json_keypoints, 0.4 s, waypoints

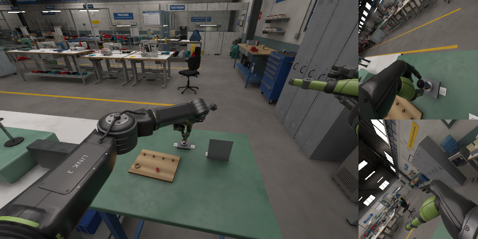R 478 -187 448, 84 55 2, 54 -83 11, 96, tips 15 -12 123, 21 106 124, 4 106 125, -13 107 122, -28 104 102. L 671 137 79, -2 1 -100, -68 -73 0, 15, tips 11 -26 125, 19 -67 126, 7 -45 69, -10 -41 62, -21 -40 56. Base. Camera 111 20 538, 81 21 -54, 25 -97 0
{"right": {"points": [377.7, -252.9, 445.4, 446.8, -139.0, 441.5, 509.5, -235.8, 454.4], "thumb": [14.9, -12.0, 123.1], "index": [21.1, 105.6, 124.2], "middle": [3.9, 106.3, 125.3], "ring": [-12.5, 106.7, 121.6], "little": [-28.1, 104.4, 102.2]}, "left": {"points": [673.1, 135.3, 199.2, 659.3, 124.1, 79.2, 683.1, 149.6, 79.2], "thumb": [10.7, -26.0, 124.9], "index": [19.2, -66.7, 125.9], "middle": [7.0, -45.1, 69.1], "ring": [-9.9, -40.6, 61.9], "little": [-21.3, -39.6, 55.8]}, "base": [0.0, 0.0, 0.000]}

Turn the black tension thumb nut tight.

{"right": {"points": [377.7, -252.9, 445.4, 446.9, -139.1, 441.3, 509.6, -235.8, 454.3]}, "left": {"points": [673.2, 135.2, 199.3, 664.4, 129.4, 79.4, 678.1, 144.0, 79.4], "thumb": [15.2, -33.5, 124.1], "index": [15.6, -58.9, 125.1], "middle": [6.9, -45.2, 68.4], "ring": [-10.0, -40.5, 62.0], "little": [-20.9, -39.6, 55.8]}, "base": [0.1, 0.0, 0.000]}
